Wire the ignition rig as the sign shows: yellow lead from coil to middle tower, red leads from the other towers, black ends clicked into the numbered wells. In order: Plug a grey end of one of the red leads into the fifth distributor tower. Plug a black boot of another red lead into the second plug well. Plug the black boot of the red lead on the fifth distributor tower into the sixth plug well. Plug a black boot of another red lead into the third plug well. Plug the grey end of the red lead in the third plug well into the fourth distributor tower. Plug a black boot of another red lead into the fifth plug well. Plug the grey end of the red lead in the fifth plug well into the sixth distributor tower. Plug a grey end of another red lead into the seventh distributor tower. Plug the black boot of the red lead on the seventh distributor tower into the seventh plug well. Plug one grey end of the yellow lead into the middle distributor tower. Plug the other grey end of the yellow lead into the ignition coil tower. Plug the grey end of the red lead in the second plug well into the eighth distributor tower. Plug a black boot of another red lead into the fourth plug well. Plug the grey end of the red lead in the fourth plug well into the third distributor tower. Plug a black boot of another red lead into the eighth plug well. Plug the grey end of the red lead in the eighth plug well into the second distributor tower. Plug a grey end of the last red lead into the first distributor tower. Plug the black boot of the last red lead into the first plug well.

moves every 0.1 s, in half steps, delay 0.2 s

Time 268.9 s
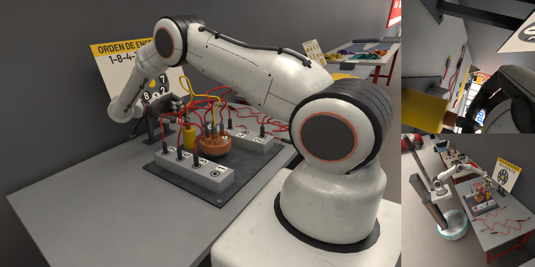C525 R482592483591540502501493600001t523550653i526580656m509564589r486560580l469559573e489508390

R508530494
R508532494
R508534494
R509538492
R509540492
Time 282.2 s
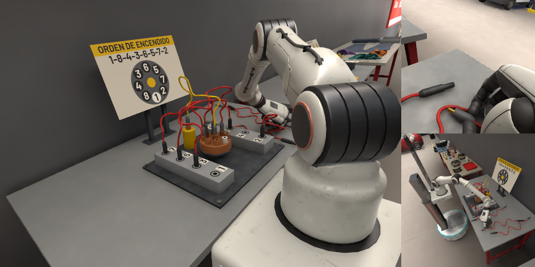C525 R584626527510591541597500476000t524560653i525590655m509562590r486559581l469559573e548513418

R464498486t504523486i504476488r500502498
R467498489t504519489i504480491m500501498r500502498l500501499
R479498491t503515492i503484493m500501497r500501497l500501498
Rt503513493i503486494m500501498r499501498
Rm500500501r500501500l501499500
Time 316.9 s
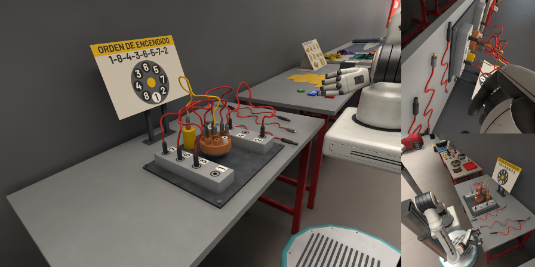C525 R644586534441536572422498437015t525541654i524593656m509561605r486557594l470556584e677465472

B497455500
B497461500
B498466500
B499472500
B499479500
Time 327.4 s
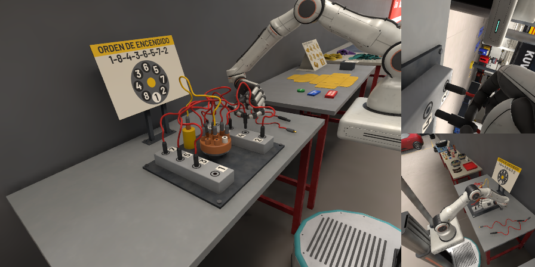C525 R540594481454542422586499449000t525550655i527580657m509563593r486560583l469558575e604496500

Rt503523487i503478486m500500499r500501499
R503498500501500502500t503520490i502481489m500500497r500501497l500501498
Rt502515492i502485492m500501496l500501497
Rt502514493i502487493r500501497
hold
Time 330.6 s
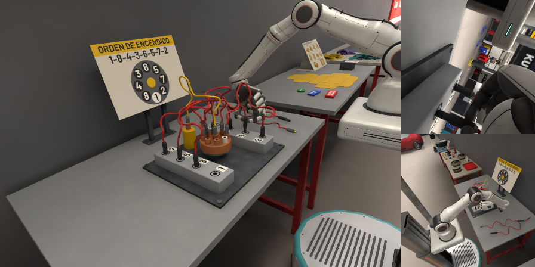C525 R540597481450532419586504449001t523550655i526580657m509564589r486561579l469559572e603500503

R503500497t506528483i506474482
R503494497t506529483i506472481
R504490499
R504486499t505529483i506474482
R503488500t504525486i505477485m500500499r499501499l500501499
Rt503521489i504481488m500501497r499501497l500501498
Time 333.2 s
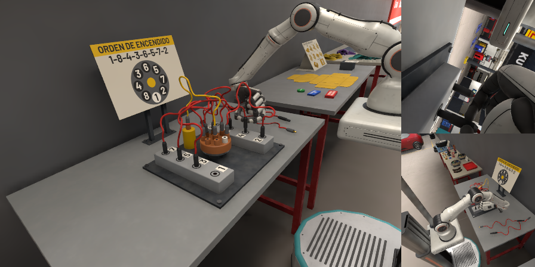C525 R540597481451530418586500449001t525551655i527581657m509564588r486562579l469559571e602502503

R503504497
R503508497
R502508499
R502508499
R502510499
R502510499t503517491i502484490l501500501
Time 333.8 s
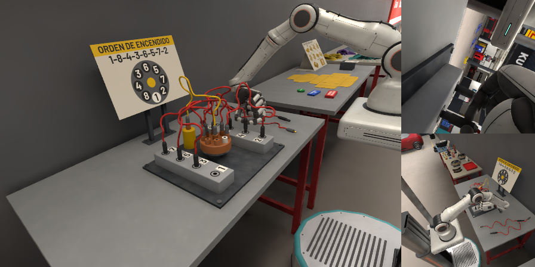C525 R540599481451530418586500449001t524551655i527581657m509564589r485562579l469559571e602503504

R502510499t504520489i503481488
R503510497t504523488i504479487
R503512497t505525486i505476485
R502498499500500500500t506529483i506473482
Ri506472481
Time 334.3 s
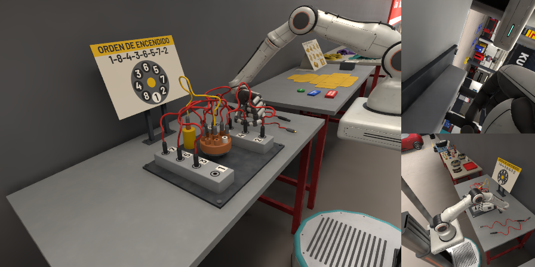C525 R540601481451530418586501449000t523551655i526581657m509564589r485562579l469559572e601505504

hold
R503496500
hold
hold
R503498500t505527485i505475484
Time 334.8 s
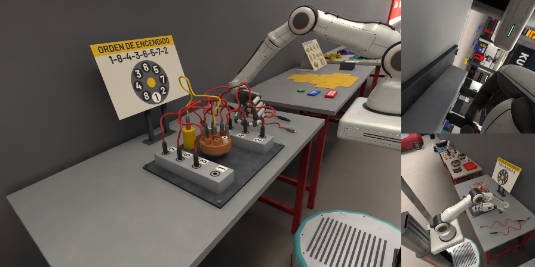C525 R540601481451530418586501449000t524551655i526580657m509564589r485562579l469559572e601505504

R503500500t502513494i502488494
Rt500499500i500499500l500500501
Ri500501500l500500501
R502500496t500498500i500502500l501500500
R499498493t501498500i500503500l501500500
R498496491t500496500i499504500
R498496491t500494499i499508499m500498507r501497504l501497504
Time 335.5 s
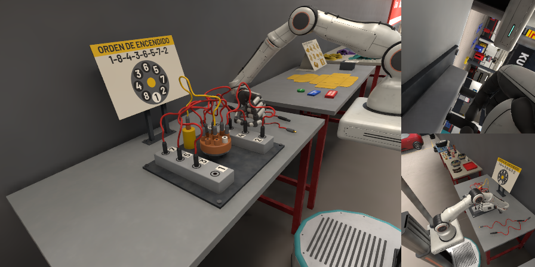C525 R540602481451530418586501449004t524548655i526583657m509564589r485562579l468559572e601505504

R500498494t500494499i499506499m500497510r500498504l500499504
Rt501499500i500503500m500497511r500497509l501498508
Rt500502500i500499500m499500509r500499505l501499505
Rm499501506l501499503
Rt500505500i500497500m500501504r500499506l501499505
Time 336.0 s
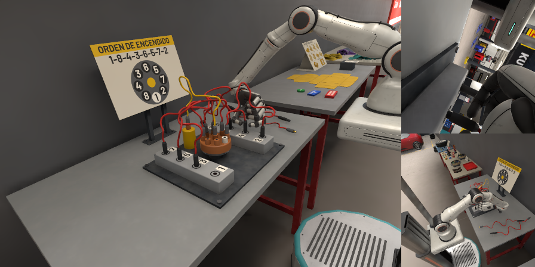C525 R539601480451530418586501449011t525543655i525589657m509561601r486558587l469557580e601505503

Rt500505500i500495500r500499506
Ri501495500
Rt500497500i501494500
Rt500497500i501494500
Rt500499500i500499499
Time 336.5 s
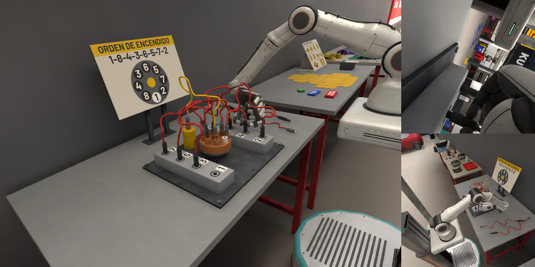C525 R539601480451530418586501449004t524547655i526584657m509562605r486557593l470555585e601505503

Rt501511496i501491494m500500498r500500498l501500498
Rt503522490i504481488m500500495r500500496l501500496
Rt504529485i506474483r500500496
Rm500500495r500500496l501501496
Rt504528485i506475484m500500496r500500496l501501496
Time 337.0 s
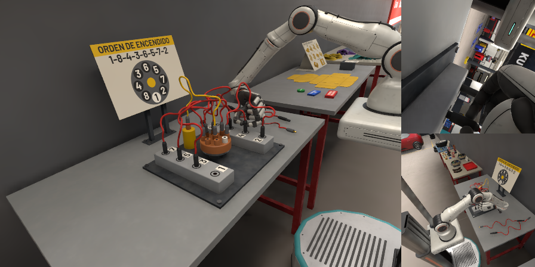C525 R539601479451530418586501449001t525549654i526580655m509562601r486557590l470556581e601505503

Rm500500496r500501496
Rm500500496r500501496l500501497
Rm500500496r500501496l500501497
R504502499m500500496r500501496l500501497
R504508499m500500496r499501497l500501497
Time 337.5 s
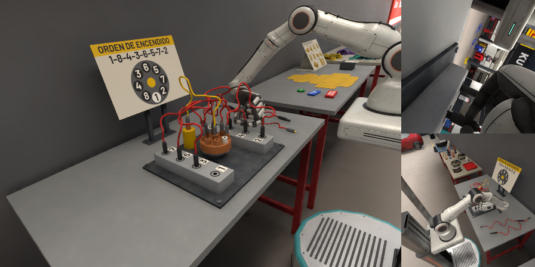C525 R539601480451530418586501449000t525550654i526580655m509562594r486558584l470557576e601505503

R503512497
R502514499m500502498r499502498l500501498
R503514497
R503514497
R502514496
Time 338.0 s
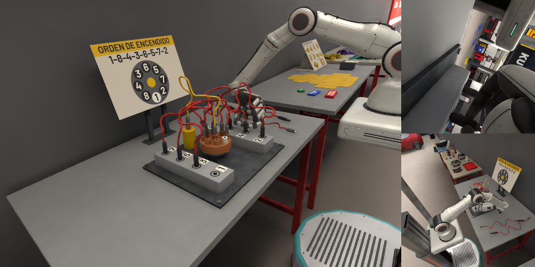C525 R539603479451530418586501449001t524550653i526580655m509563590r485560580l469559573e600506504

R503518495
R503522495
R503524492
R505526490
R500498500500500500500
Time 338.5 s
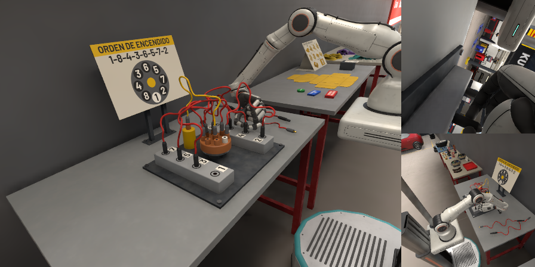C525 R539605480451530418586501449001t519550653i526580655m509564590r485560580l469559572e600507504

R500496497
R502500496497500503500
R503500497
hold
hold
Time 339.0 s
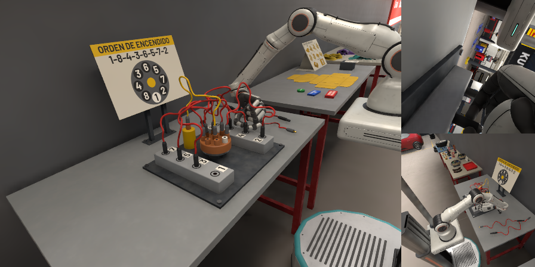C525 R539605479451530418586500449001t520550653i526580655m509564590r485560580l469559572e600507504

R502498496498500501500t507524488i505478487m500500499r500501499
R503496497t503510496i502490495
Rt500499500i500500501m500500501r500499500
Ri500501500m500500501r500499500
Rt500499500i499502500
Rt500499499i499502499
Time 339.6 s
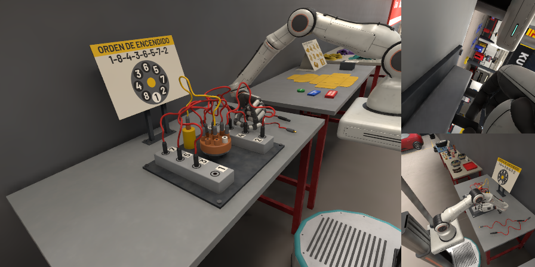C525 R540605479451530418586500449004t519547654i526580656m509564590r486560580l469559572e600507504

R501498502t500497500i499505500r500500501l500500501
R505496506t503492502i499511500m500498507r500500505l500499502
R512494514t504492501i499509501m500499508r500499505l501497508
R515492521t503497501m499500509r500498510l501498505
R518490527t502501500m499500508r500498507l502497505
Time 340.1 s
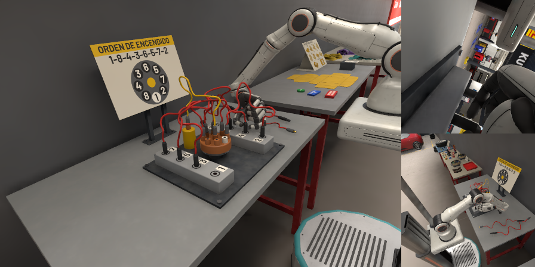C525 R541604481451530418586500449016t522540655i525591656m509562596r486559584l469557575e601506504

R519488528m500499507r500499507l501498504
R513492518r500500503
Rm500500502r500500503l500500503
hold
Rl501501502
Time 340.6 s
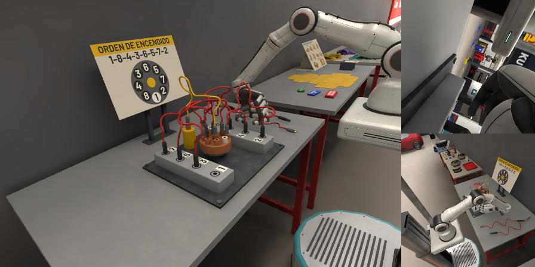C525 R544602486451530418586501449016t524540655i525593656m509562605r486557593l470554582e603506507

R505496503
R518488527
R533480551500502500500
R542476567497508497500
R544474567495516491500
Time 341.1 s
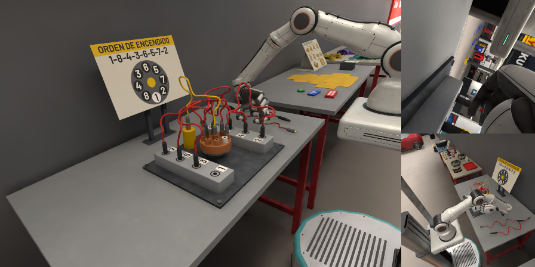C525 R547600492450530419585500448016t524541655i525593656m509562605r486557594l470555584e606505509

R534478549491530484500
R523482530490540479500
R514486520488544476500
R511486519486546475500
R508484519486544475500
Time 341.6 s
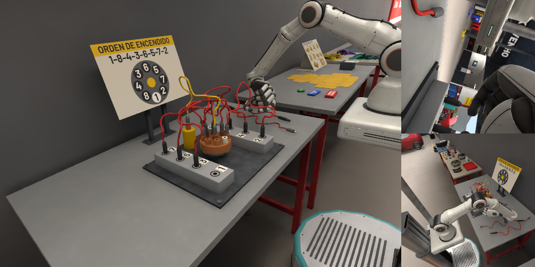C525 R554595505433534434564483425016t524541655i525593656m509562605r486557594l470555584e618498516

R504482517486544475500
R499482517485544476500
R499482517485542476500
R493480516485542476500
R490480516482544476500
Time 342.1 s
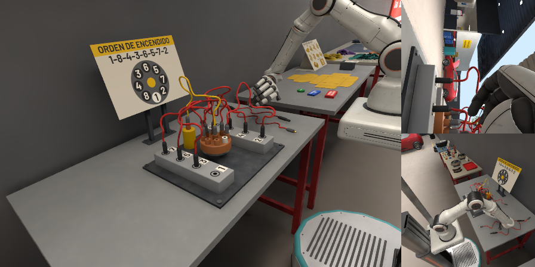C525 R553591512420545461521461410016t524541655i525593656m509562605r486557594l470555584e628488516

R489480515482542476500
R487480516482542476500
R485478516482542476500
R482478516479544476500
R480478517479542479500
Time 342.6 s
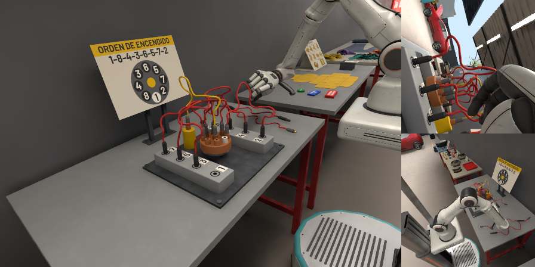C525 R549587518422561485473447420016t524541655i525593656m509562605r486557594l470555584e634476509

R479480515479542479500
R477478517479542479500
R475478516477542480500
R474478519477544483500
R473478518477544483500
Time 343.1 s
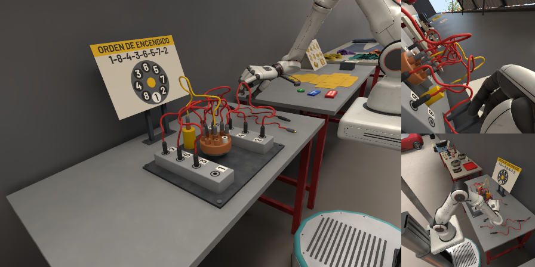C525 R543583524435576500434443452016t524541655i525593656m509562605r486557594l470555584e638466497

R472476519476542484500
R471476522475542487500
R471478522474544488500
R473480521475540490500
R484486511485524495500
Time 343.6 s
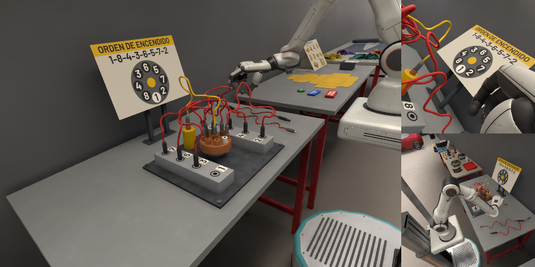C525 R536578531449586503414449499016t524541655i525593656m509562605r486557594l470555584e640459485

hold
hold
hold
R500498500
R498498501500504500500
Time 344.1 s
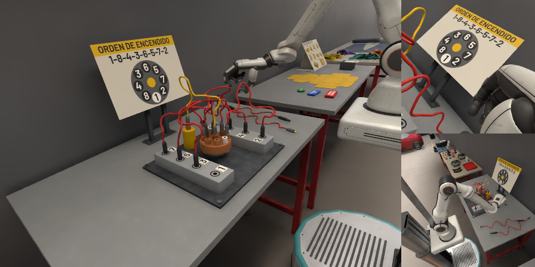C525 R534576532451587503413451511016t524541655i525593656m509562605r486557594l470555584e640458483

R488492510487518498500
R476486521475534492500
R471482528469542492500
R472482526471544493500
R472486529472544495500
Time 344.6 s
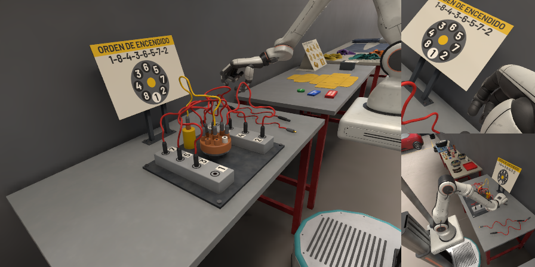C525 R529575536455589498417459538016t524541655i525593656m509562605r486557594l470555584e639457480

R471490528472544495500
R475494524472544489500
R482494516477542485500
R491494511485534486500
R497496503491522489500
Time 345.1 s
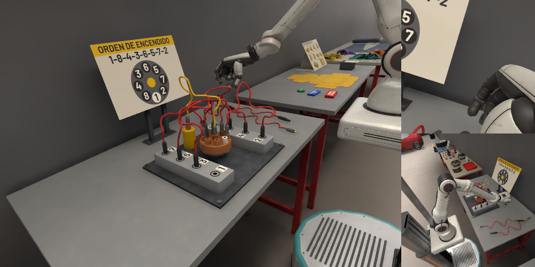C525 R522573542461592491438481576016t524541655i525593656m509562605r486557594l470555584e635458477

R498494501492518491500
R497492508493518492500
R497496508493518492500
R494500508488526489500
R488504510481538487500
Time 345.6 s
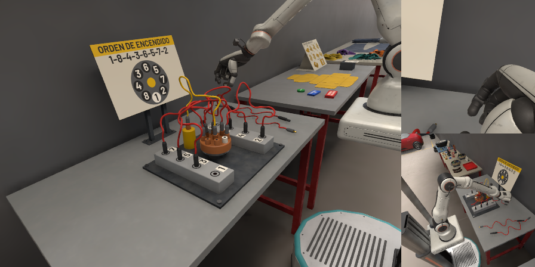C525 R521573543467594490453493588016t524541655i525593656m509562605r486557594l470555584e633458476

R478510511478544493500
R472520513476546497500
R471528512477546498500
R472532511477548498500
R474532506477548498500
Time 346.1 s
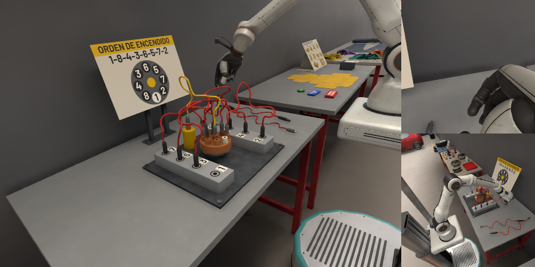C525 R514578546467593482493516598016t524541655i525593656m509562605r486557594l470555584e622465479

R474532504479548497500
R474534501480548496500
R474536501482546497500
R476538500480548498500
R479538500479548497500
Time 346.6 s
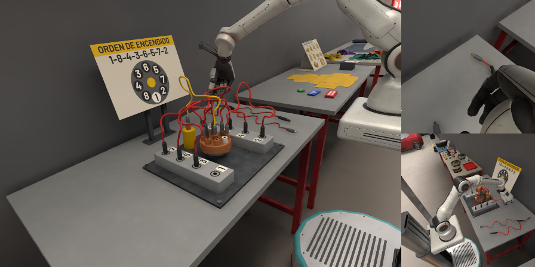C525 R506588547461590481538535586016t524541655i525593656m509562605r486557594l470555584e608479484

R480538498477546498500
R480540496477546498500
R482546497483534499500
R480556496490520501500
R485552495496508501500
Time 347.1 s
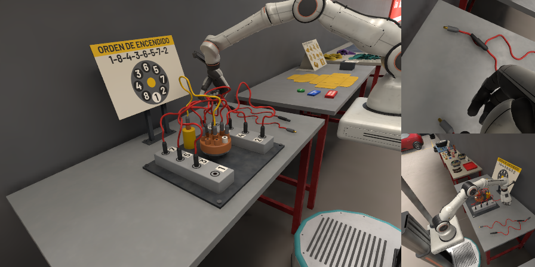C525 R499600546455587482570547554016t524541655i525593656m509562605r486557594l470555584e596498490

R490538495498502501500
R496520498
hold
hold
hold
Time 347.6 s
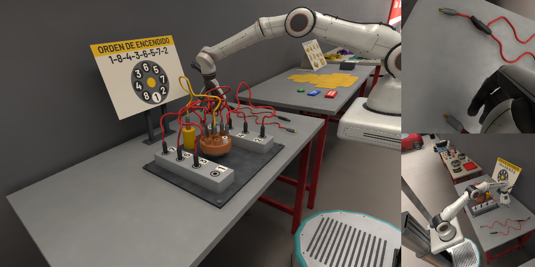C525 R496609545454587482572548550016t524541655i525593656m509562605r486557594l470555584e593506491

hold
hold
hold
R503496500
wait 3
R501518502
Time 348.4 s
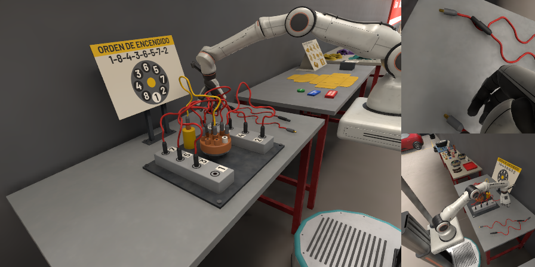C525 R496609545454587482572548550016t524541655i525593656m509562605r486557594l470555584e593505491

R501540502
R500548500501500502500
R499544498
R496536498
R493528498
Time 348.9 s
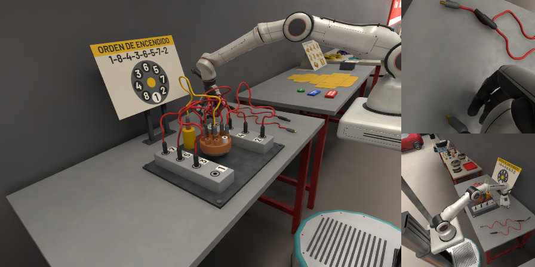C525 R496619545454587482572549550016t524541655i525593656m509562605r486557594l470555584e591511492

R492516497
R497510497
R500510497
hold
R500508497i499502501
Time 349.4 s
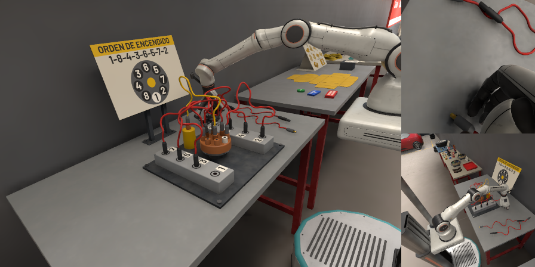C525 R494622545454587483572548551015t524541655i525591655m509562605r486557594l470555584e590515492

Ri499502502
Rt500503500i500499501
R500506497t500505500i500497501
R500504497i500496501
R500500497t500503500i500496501
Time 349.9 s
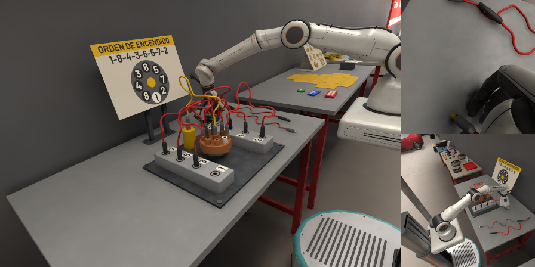C525 R494622545454587484572547551012t524543655i525590656m509562605r486557594l470555584e589516492

Rt500502500i500495500
Rt500502500i501495500
Rt500503500i501495500
Rt500504500i500495500
Rt501504498i501495497r500500499
